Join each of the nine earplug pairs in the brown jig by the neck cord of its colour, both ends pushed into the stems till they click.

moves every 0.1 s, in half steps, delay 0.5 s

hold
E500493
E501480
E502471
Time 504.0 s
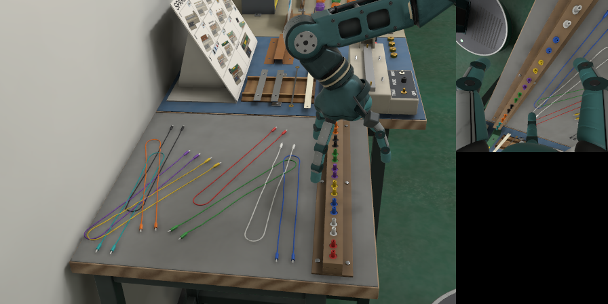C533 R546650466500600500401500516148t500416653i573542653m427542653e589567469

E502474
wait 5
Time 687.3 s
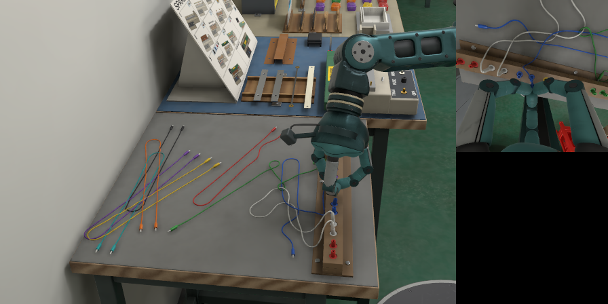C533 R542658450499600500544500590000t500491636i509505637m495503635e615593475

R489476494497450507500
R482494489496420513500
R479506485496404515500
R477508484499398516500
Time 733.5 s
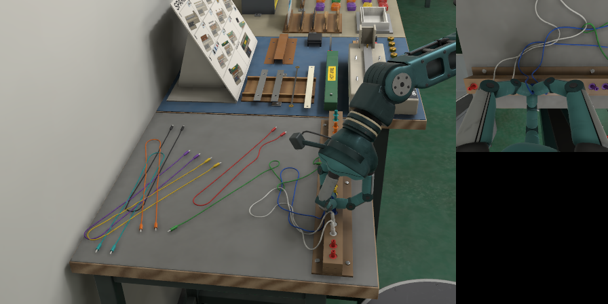C533 R539663444480598503564511576000t500492635i509505635m494503636e619592483

hold
R509516503
R509508503
R506498501
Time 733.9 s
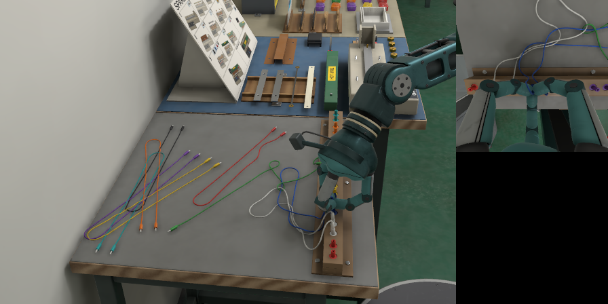C533 R539664444479598502564512576000t500492635i509505635m494503635e619592483

R504490499
R506478497501500506500
R512472498502500510500t500512492i483490487m514492487
R512480498501500508500t500510493i485491488m512493488
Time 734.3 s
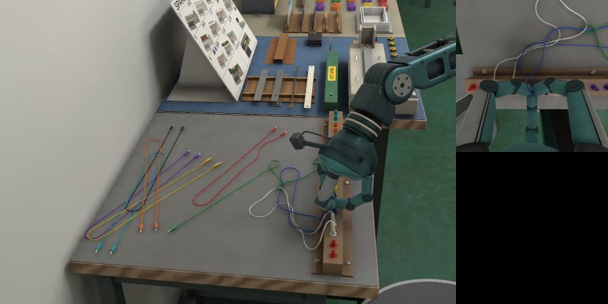C533 R539664444480598503564511576000t500492635i509505635m494503635e620592483

hold
hold
hold
hold
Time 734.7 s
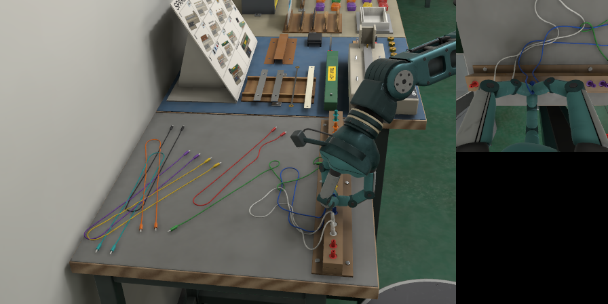C533 R540661444479598503564511576000t500492635i509505636m494503636e621592484

hold
hold
R501502504500480498500
R499502504501460496500
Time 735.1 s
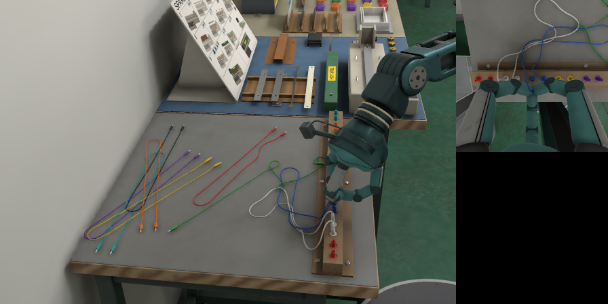C533 R542659443476597504563512577000t500492635i509505636m494503636e623591486

R497500505501450496500t500511492i484491487m513492487
R499500504499444496500t500513491i482490485m515491485
R499500504498442498500t500514489i480489482m517490482
R497498505498442500500t500515488i479488481m517490481
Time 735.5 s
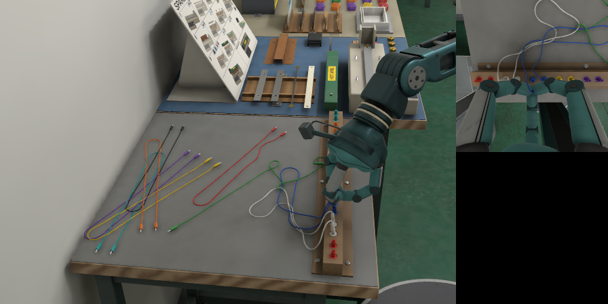C533 R542659443476597504563512577000t500492635i509505636m494503636e623591486

R497500505500442502500
R497500505500444502500t500515489
R497500505498450502500
R499500504498458502500
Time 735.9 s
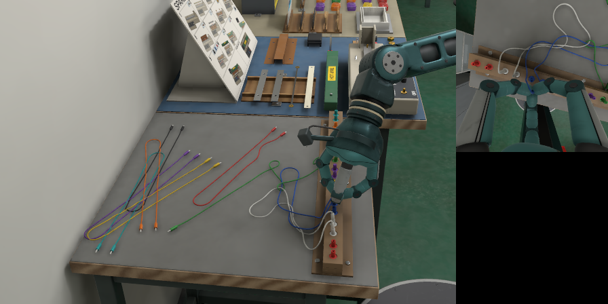C533 R542659444479598496533510594000t500492635i509505636m494503636e622592482

R500500502500476500500
R500500500t500513490i481489484m516491484
Rt500511493i485491488m512493488
hold
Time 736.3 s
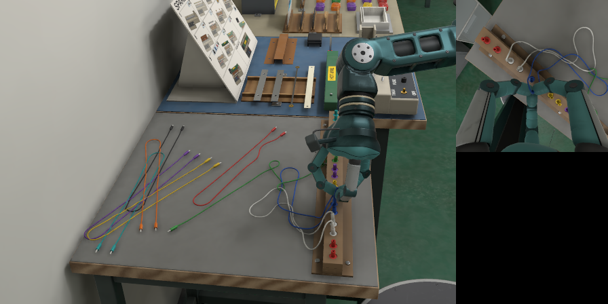C533 R541659445481597487491511599000t500492635i509505636m494503636e615593478

R498502500
R495512495505500495500
R492522489509500492500
R494524491507500495500
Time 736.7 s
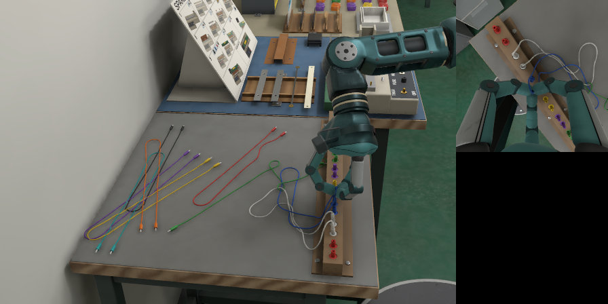C533 R541659445483597483471512595000t500492635i509505636m494503636e611593477

R497518496
R500510500
R502506502t500512492i484490487m513492487
R502506502t500513491i482489485m515491485
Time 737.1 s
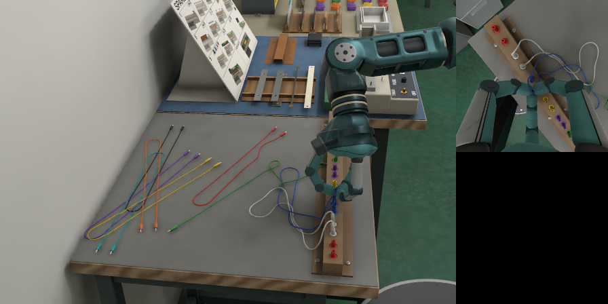C533 R541660445485598484472511595000t500492636i509505636m494503636e609593477

R502506502t500514489i480489482m517490482
R502508500t500515488i479488481m517490481
R502510500t500515489
R502512500i479488482
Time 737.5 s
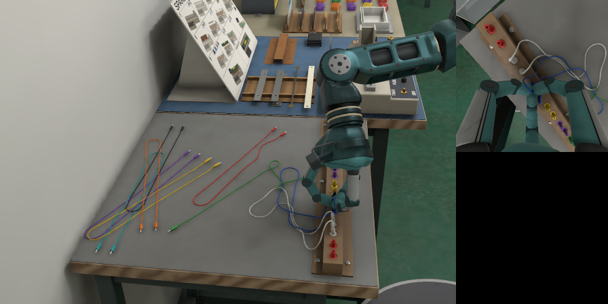C533 R540663444487598487472509596000t500492635i509505636m494503636e606593477

R502512500
R502512500
R504514501
R504516501
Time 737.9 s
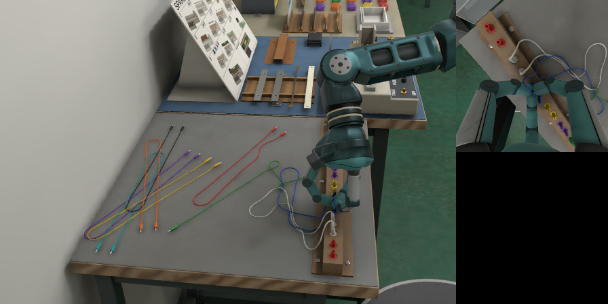C533 R540664444487598487472509596000t500492635i509505636m494503636e606593477

R507516503
hold
hold
hold
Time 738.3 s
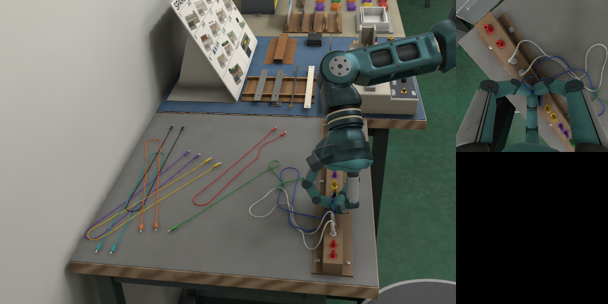C533 R540664443486598487472509596000t500492635i509505636m494503636e606593477

R502510500t500511492i484491487m514492487
R500504500t500504497i494496496m505497496
R500502500t500499500i499500500m499500500
R500500500502500498500t500499500i501500500
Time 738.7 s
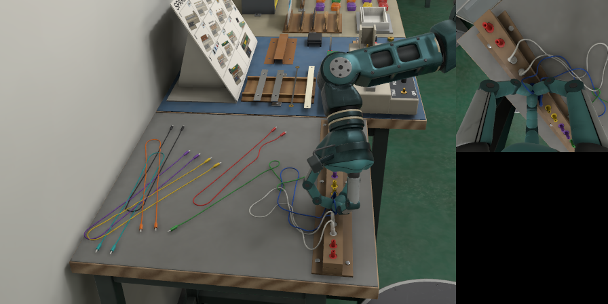C533 R540665444486598487472509596000t500492635i509505636m494503636e606593477

R500498500507500493500t500498500i501501500m498501500
R500494500514500486500t500498500i502501500m498501500
R498492498515500483500t500497500i503502500m497502500
R496492499516500485500t500497500
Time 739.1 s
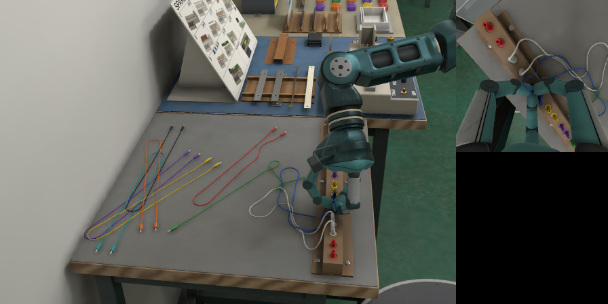C533 R540665444487598487472509596000t500492635i509505636m494503636e606593477

R498496500511500490500t500499500i501501500m496502500
R500498500t500499500
hold
Rt500502501i498499501m502499501
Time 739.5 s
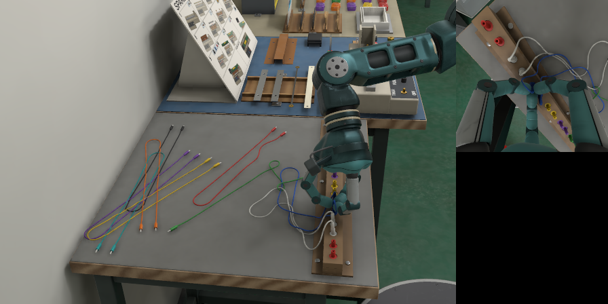C533 R540664444492599493472505596005t500489636i511506636m493504636e603593476

Rt500504501i496498500m504498500
Rt500504501i496498500
Rt500505500i495497500m504497500
Rt500499500i500500499m504498501
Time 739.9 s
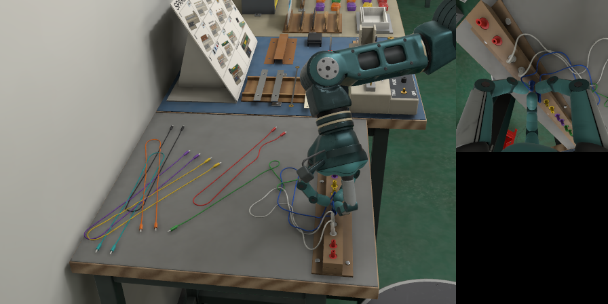C533 R540663444500600500472500596011t500486636i513508636m489507636e599593475

Rt500499499i500500499m504498500
Rt500506496i492496494m505497495
Rt500512492i486492489m511494489
Rt500512492i485491489m511494489
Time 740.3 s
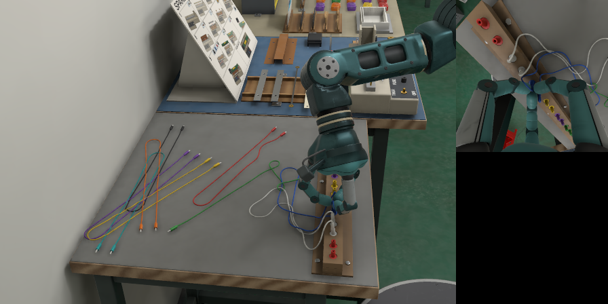C533 R540663444500600500472500596007t500489637i511506637m491505636e599593475

R500504500t500510493i486492490m510494490
R502510500
R502510502i486492489
R504512501t500512492i484491488m512493489
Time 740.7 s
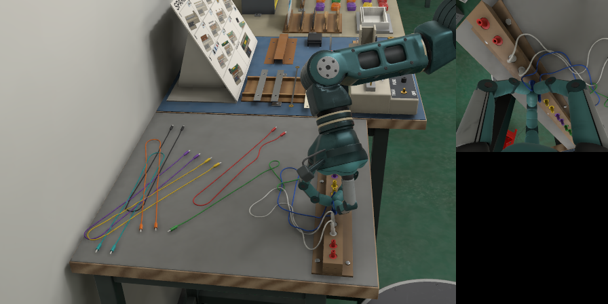C533 R540663444500600500472500596002t500490636i510506636m495503636e599593475

R504514501t500513491i483490486m514492487
R505514503t500514490i481489484m515491485
hold
hold
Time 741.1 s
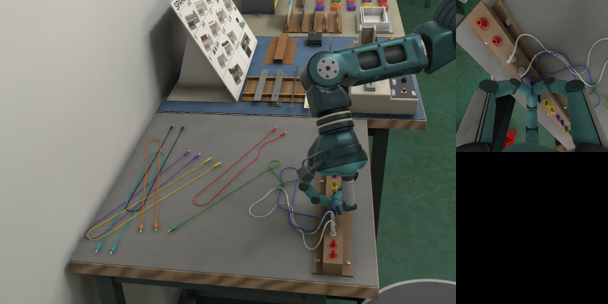C533 R540664444499600500472500596001t500491636i509505636m495503635e599593475

R504510501i482489484
R502506502t500509493i487493489m509495490
R500504500t500498498i498499496m497502497
R500502500t500491500i507504500m489506501
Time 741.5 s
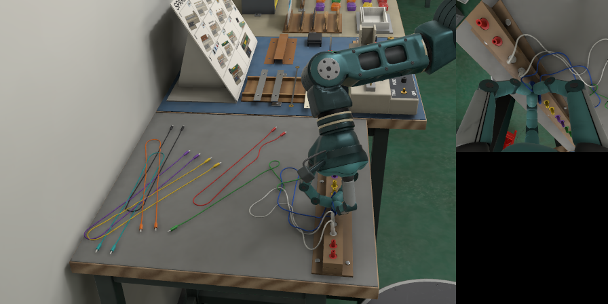C533 R540664444499600499472500596001t500491636i509505636m495503635e599593475

R500498500t500489501i508505501m487507502
R500492500t500491502i509505502m490506503
R502476502t500497501i504502501m496502501
R503460508500502500500
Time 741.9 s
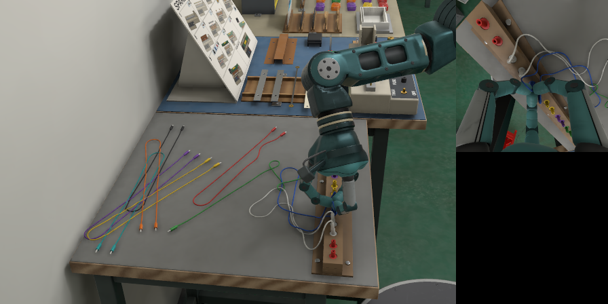C533 R540664444499600500472500596001t500491636i509505636m495503635e599593475

R505454532502516498500t500501500i499500500
R506458560504534497500t500504500i498499500m502499500
R496478586508558497500t500505500i496498500m504498500
R483498604510576496500t500500499i499500500m501500500
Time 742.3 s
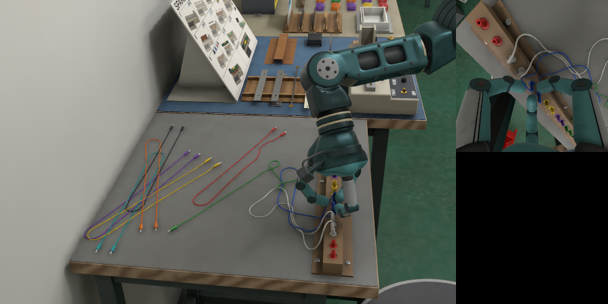C533 R540663444500600500472500596022t500480636i517510636m484509636e599593475

R476510611512586496500t500503498i495497497m505497497
R474512614514588498500t500501500i498499500m502499500
R476510613514588500500t500503499i496497498m504498498
R476510613516588501500t500507496i490494494m510494494
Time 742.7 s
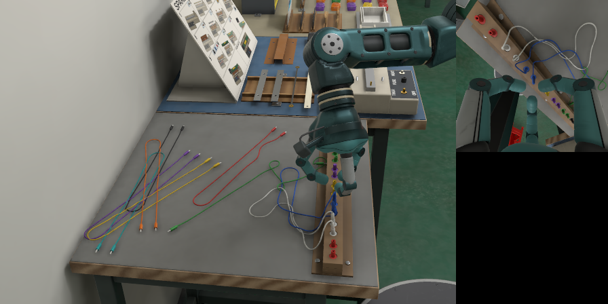C533 R541654451501600501485499599022t500481637i517510636m483510636e604593477

R474510614519588503500t500501500i498499500m501499500
R474510614519586503500t500498502i503502503m496502503
R474510614521584505500
R476512609521582505500
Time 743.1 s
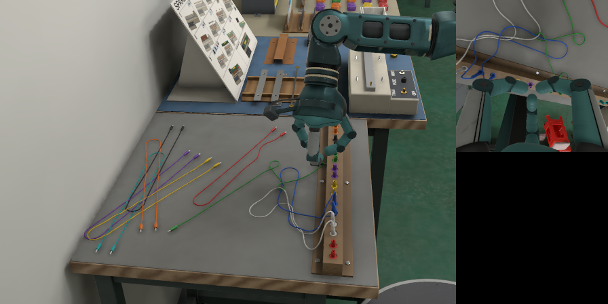C533 R537655475506600506544492589014t500484635i513508635m487507635e607593477

R476516599519576507500
R479522583519562507500
R488530551513538504500
R493534519507514503500
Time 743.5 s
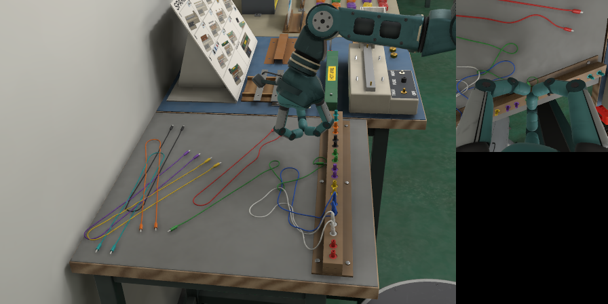C533 R532657499512599511590485542007t500487635i510506634m490506634e603593478

R497522505
R500508500502500500500
hold
hold
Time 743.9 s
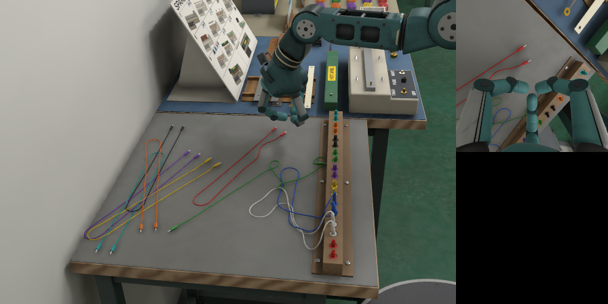C533 R528660521516597516598486486013t500485636i513507636m487508636e596592482

R495516507
R490532514
R488536514500500502500
R492532512
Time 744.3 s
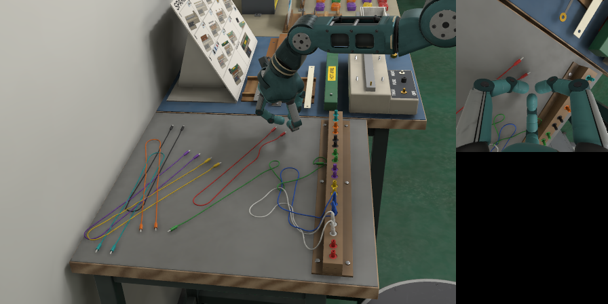C533 R527665524516597518597488479013t500485636i513507636m487508636e593592483

R497524507
R500516500
R500508500
hold
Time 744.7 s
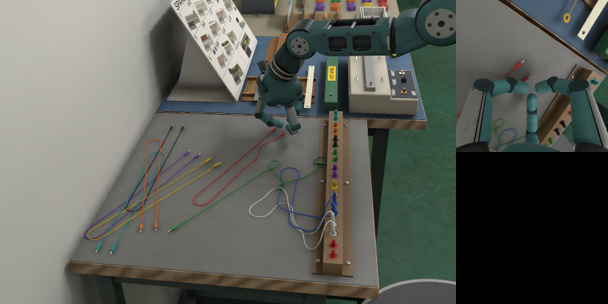C533 R526669525517597518597487479013t500485636i513507636m487508636e591591484

Rt500499501
Rt500502501i498499500m501499501
Rt500504501i496498500m503498501
Rt500504501
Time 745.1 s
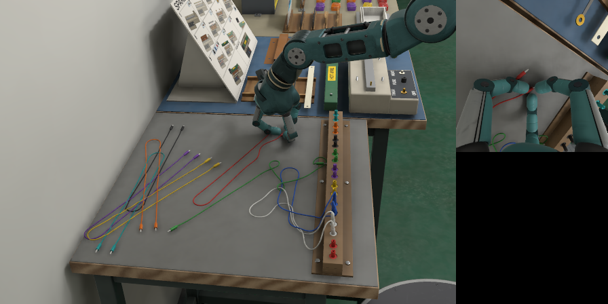C533 R525674527516597518597488479013t500485636i513507636m487508636e588590486

Rt500504500i496498500m504498500
Rt500504500i496498500m504498500
Rt500499500i496498500m499500500
Rt500501499i499500499m501499499
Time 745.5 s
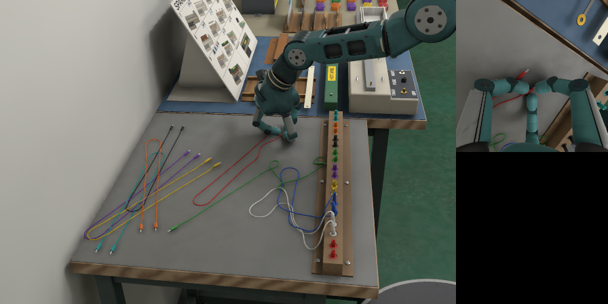C533 R525674527516597518597488479012t500486636i512507636m487507636e588590486

Rt500503498i497498498m504498498
Rt500505497i495497496m507496496
Rt500506496i494496495m508496495
hold
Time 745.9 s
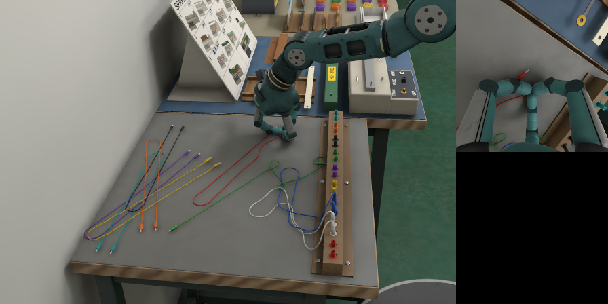C533 R525674527515597518597489479004t500490637i508505636m490506637e588590486

hold
hold
hold
R500492500
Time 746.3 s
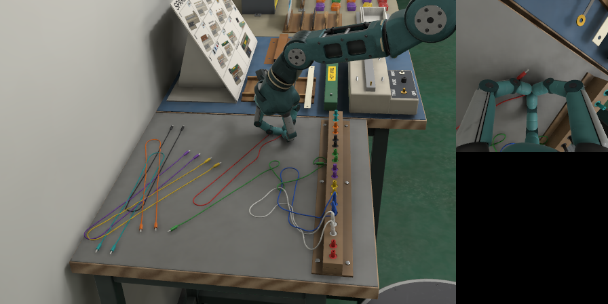C533 R525674527516597518597488479003t500490637i508504636m490506636e588590486

R500480500
R500462500
R500444498502496500500
R493424495506484501500
R483416493512468500500
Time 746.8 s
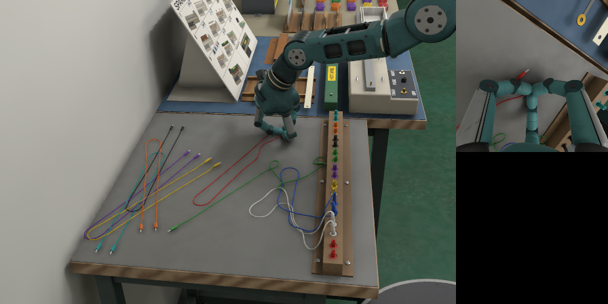C533 R525674527516597518597488479003t500491636i508504636m491505636e588590486

R468436489522442496500
R455462485531418493500
R448476482538410488500
R446480481543410481500
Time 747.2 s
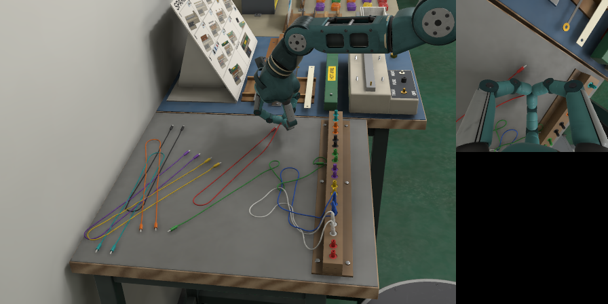C533 R525664526515597520598489481003t500491636i508504636m491505636e591591485

R447480474544410474500
R446480466542412471500
R446480456537412467500
R446484444535410466500
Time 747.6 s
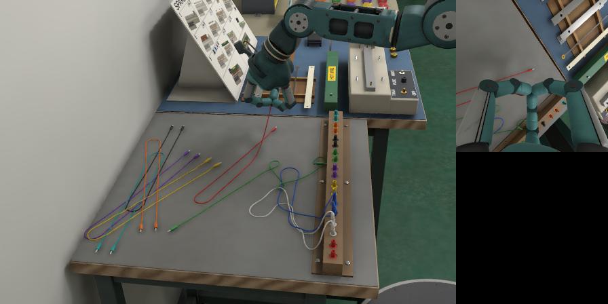C533 R517652524503591542595485527003t500491636i507504636m491505636e594592482

R446486432531410466500
R446488422529410467500
R449490411530408471500
R451492403529406477500
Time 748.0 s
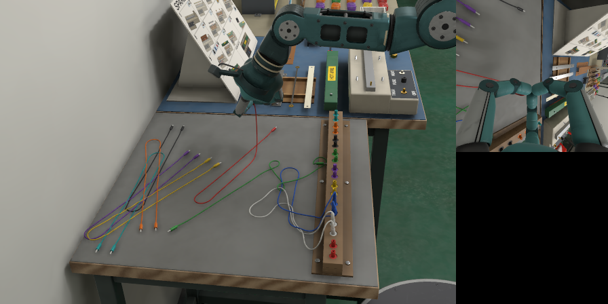C533 R504647518482574565554453569003t500491636i507504636m491505636e590591481

R459496397531404481500
R466500392533406480500
R477504388537408480500
R487506387541410479500
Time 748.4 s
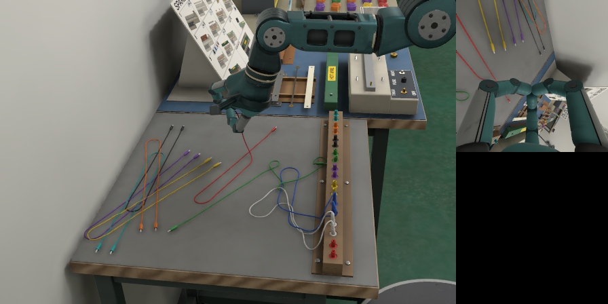C533 R492643503455566560488429569003t500491636i507504636m491505636e583590478

R503510386543410477500
R515512386542410473500
R528518390537412469500
R539520392533412468500
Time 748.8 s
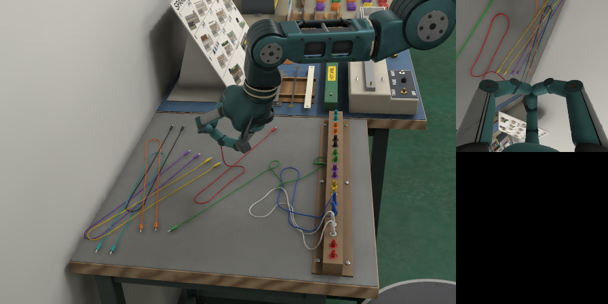C533 R483643479431563534441423523003t500491636i507504636m491505636e578588474

R550522396529410469500
R559520401527408469500
R564518410530408471500
R568516422530406475500
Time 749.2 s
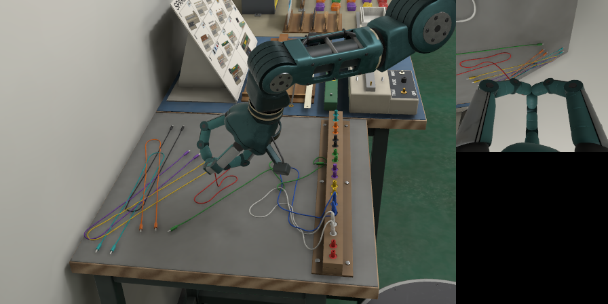C533 R484645456428569510433435463003t500491636i507504636m491505636e575586466

R574512433532406474500
R578508446536408474500
R581504460538410471500
R582502470539412469500
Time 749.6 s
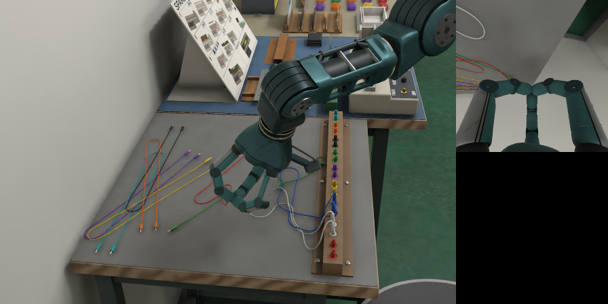C533 R496650430452586483472466410003t500491636i507504636m491505637e575585459

R584500480538414463500
R585498486537416457500
R580498491531424456500
R570500492523434458500
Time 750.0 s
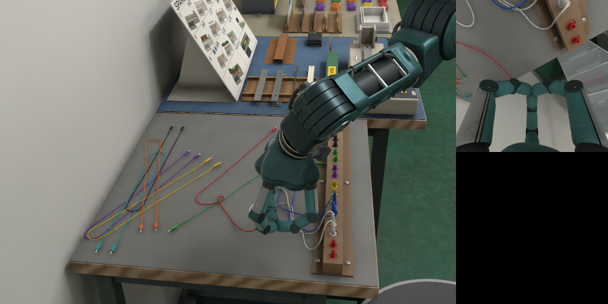C533 R514653417484597485535491407003t500491636i507504636m491505637e578584453

R550508494514454465500
R528514497507474479500
R512512500502488489500
hold
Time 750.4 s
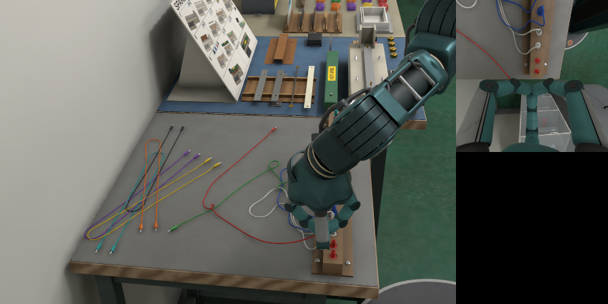C533 R533653413514598513583496445003t500491636i507504636m491505637e581583447

hold
hold
R493504521
R485510543
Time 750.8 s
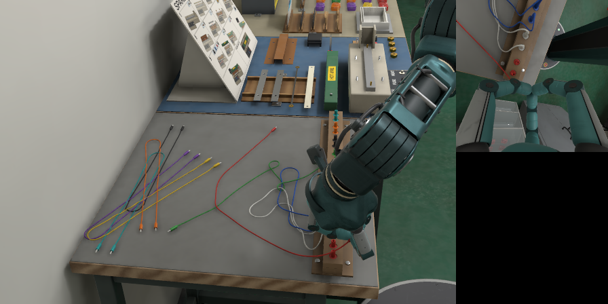C533 R542655413528592528593481470003t500491636i507504636m491505637e581581442

R481518554
R483526554
R489532534
R496536513
R500526500
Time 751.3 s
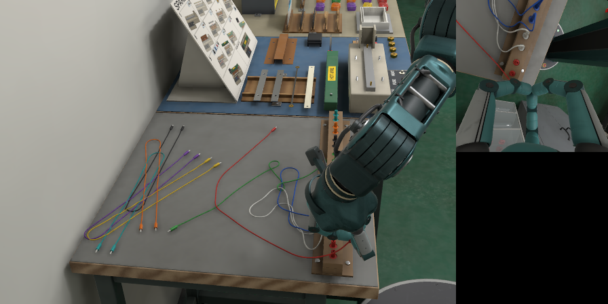C533 R542655414529591529594480471003t500491636i507504636m491505637e581582443

R502516498
R502512500
R500514500
R500518500
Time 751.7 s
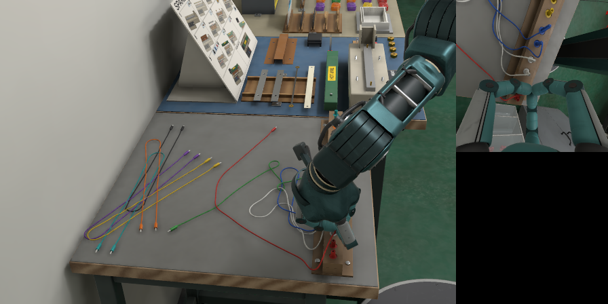C533 R539660424529591529593480471003t500491636i507504636m491505637e581584449

R500518500
R499518496
R497514492
R492508491
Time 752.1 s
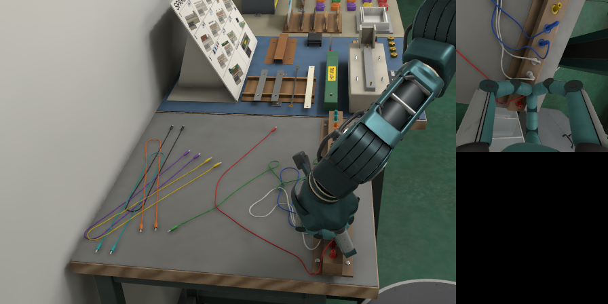C533 R539665424528591529594480471002t500491635i508504636m491505636e580583448

R490506491
R488504488
R486504486
R484504487
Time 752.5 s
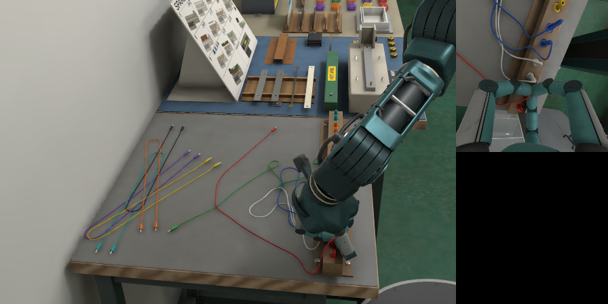C533 R539667425528592529594480471001t500491635i507504635m491505635e579583447

hold
hold
R488500492t500509494i489494491m511494492
R493496495t500513491i483490485m517490486
